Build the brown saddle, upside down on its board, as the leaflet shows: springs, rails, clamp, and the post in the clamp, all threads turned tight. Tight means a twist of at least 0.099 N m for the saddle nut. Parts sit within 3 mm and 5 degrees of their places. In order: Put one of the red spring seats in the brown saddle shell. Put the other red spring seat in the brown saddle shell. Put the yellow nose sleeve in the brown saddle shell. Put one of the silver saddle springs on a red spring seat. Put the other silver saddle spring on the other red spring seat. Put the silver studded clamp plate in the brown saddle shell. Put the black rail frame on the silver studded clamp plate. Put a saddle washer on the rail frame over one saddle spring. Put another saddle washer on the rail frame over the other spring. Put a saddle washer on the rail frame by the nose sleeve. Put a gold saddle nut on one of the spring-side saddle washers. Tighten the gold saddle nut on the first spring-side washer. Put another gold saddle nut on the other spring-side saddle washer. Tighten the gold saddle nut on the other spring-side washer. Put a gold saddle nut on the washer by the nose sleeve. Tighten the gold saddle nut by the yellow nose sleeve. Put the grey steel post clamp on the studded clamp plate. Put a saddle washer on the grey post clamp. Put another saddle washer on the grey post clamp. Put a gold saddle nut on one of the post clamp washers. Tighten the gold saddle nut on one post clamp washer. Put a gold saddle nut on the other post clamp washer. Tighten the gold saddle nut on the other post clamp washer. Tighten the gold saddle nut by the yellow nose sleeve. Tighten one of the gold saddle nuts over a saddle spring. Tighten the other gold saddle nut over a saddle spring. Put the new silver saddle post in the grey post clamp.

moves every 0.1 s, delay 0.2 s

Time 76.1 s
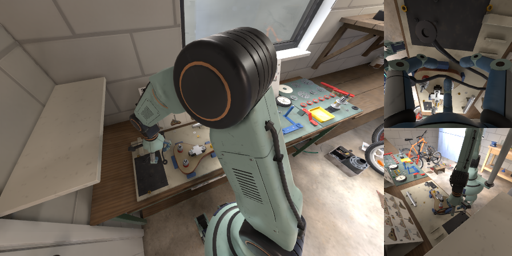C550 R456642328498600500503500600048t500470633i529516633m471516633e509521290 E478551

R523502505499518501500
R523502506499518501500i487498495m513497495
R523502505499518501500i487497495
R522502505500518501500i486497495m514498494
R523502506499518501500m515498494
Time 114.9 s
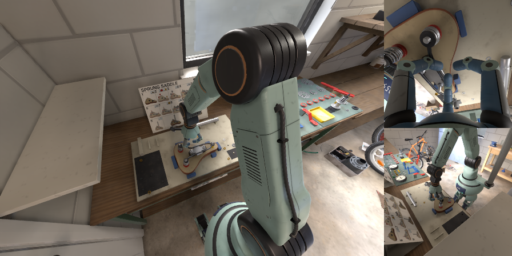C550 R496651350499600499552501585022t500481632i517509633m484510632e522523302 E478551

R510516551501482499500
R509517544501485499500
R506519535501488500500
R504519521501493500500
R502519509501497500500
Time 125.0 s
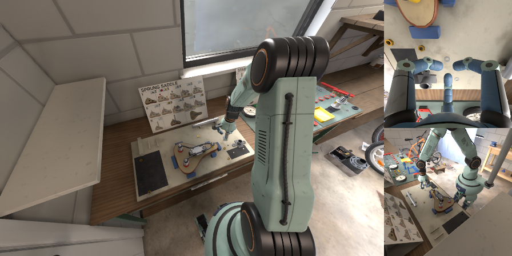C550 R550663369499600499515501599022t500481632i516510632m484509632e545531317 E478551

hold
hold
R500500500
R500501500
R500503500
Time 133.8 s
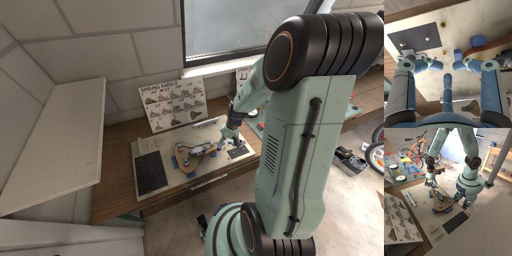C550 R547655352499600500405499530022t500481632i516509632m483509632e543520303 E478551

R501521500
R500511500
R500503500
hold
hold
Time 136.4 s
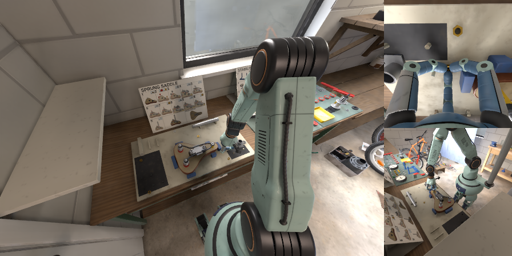C550 R549672351500600500401500516008t500489632i511506632m489506632e544530316 E478551

R494466497500495500500
R487459494500489500500
R476464488500479500500
R466475483500470500500
R458483480499464501500
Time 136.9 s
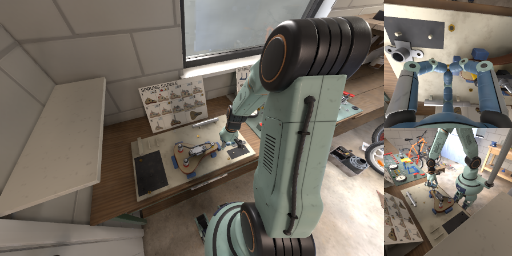C550 R545656349500600501400500503008t500489632i511506632m489506632e543521305 E478551

R454487477499460501500
R451488475500457501500
R451488475500456501500
R451488476499457500500
R451488476499457500500
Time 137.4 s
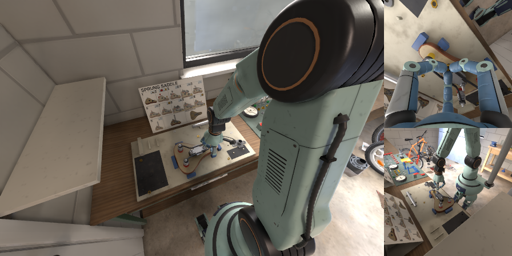C550 R521647337500600501424500436008t500489632i511506632m489506632e535514291 E478551

R453489477499459501500
R459491479499464501500
R465492483499469501500
R474495487499477501500
R483502492499485501500i497499499m502497498
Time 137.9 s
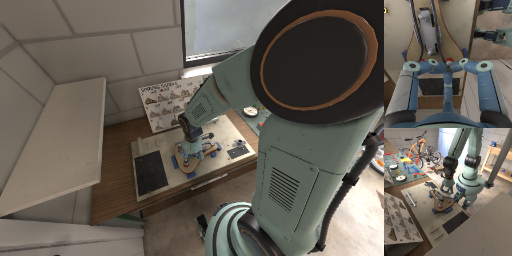C550 R497641325501600500488500401008t500489632i511506632m489506632e529511282 E478551

R492509496499493501500
R496507499
hold
R500500499500500501500
hold
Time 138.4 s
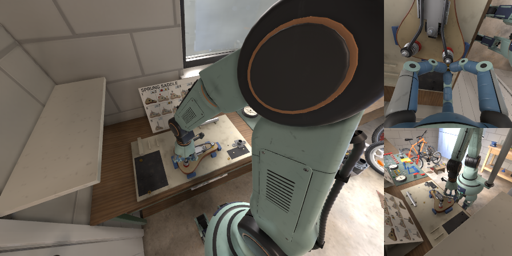C550 R490643322500600499507499400008t500489632i510506633m489506632e526512282 E478551

hold
R500501500
R500503500
R501505500
R501506500
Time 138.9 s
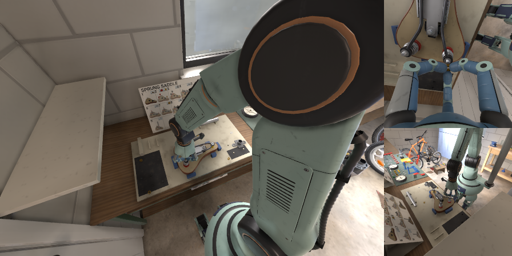C550 R490643322499600499507500400008t500489632i510506633m489506632e526512282 E478551

R501505500
R501505500
R501506500
R500506500
R500500500
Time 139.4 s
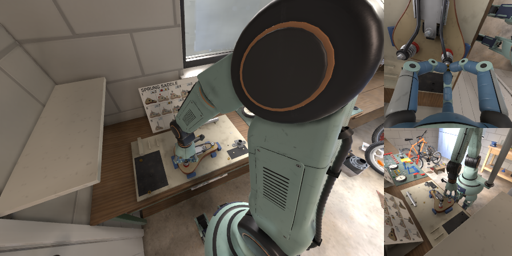C550 R491646322499600499507499400008t500489632i511506633m489506632e525513284 E478551

hold
hold
Ri496499497m503499499
hold
hold
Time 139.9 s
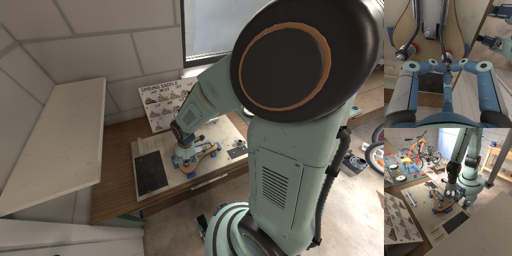C550 R491646322499600499507499400008t500489632i511506633m489505632e525513284 E478551

R500500500500505499500
R500500500500513499500t500504498i493497495m506498497
R499500499500525500500t500507496i490494492m509495494
R500500499501536500500t500508495i488493491m511494493
R500500500500545500500i488493490
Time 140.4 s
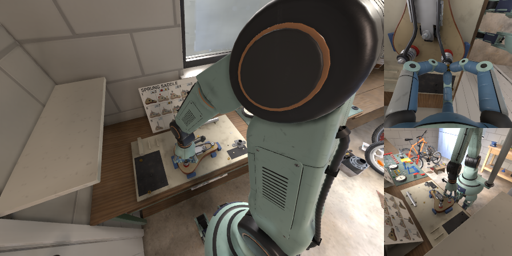C550 R491646322500600499493499400008t500490632i511506633m489506632e525513284 E478551

R500500500500552500500
R500501500500555500500
R500501500500555500500
R500501500500555500500
R500501501500556499500
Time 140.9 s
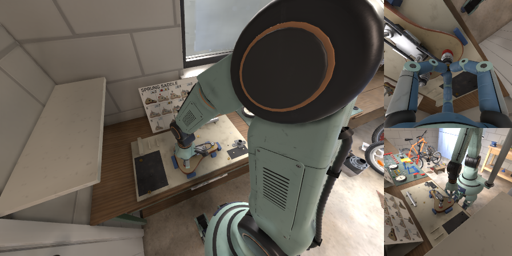C550 R491646321499600500417500444007t500490632i511506633m489506632e525513284 E478551

R501500500500555499500
R500500500500555500500
R500500500500556500500
R501500500500556500500
R501500500500556500500
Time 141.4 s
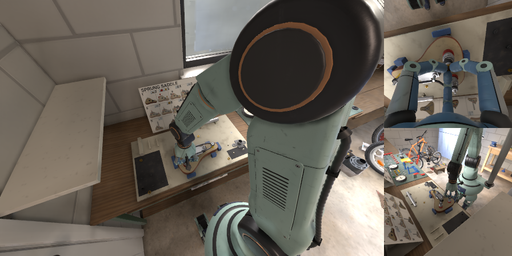C550 R491646322500600500410500544007t500490632i511506633m489506633e525513284 E478551

R501500500500556500500
R501500500500555500500
R501501500500555500500t500508494m511495492
R501501500500556500500
R501500500500555500500
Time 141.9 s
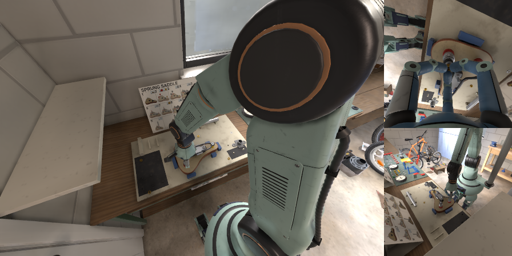C550 R491646322500600500493500600007t500490632i511506633m489505633e524513284 E478551

R501500500500554500500
R501500500500554500500
R502500500500556499500
R502500500500556499500
R501500500501555500500
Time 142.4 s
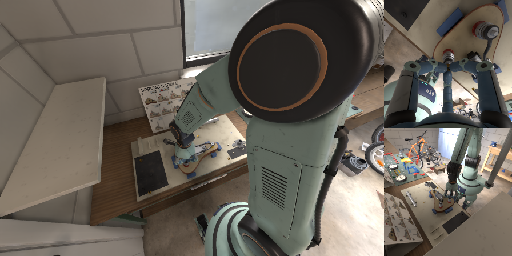C550 R491646322500600500583500556007t500489633i511506633m489505633e524513285 E478551

R501500500501555500500
R502500500500555500500
R502500500500552500500t500507495i490495493m509497494
R501500499500533500500t500502498i497498498m503499498
R501500499500508500500t500499500i501501500m499501500
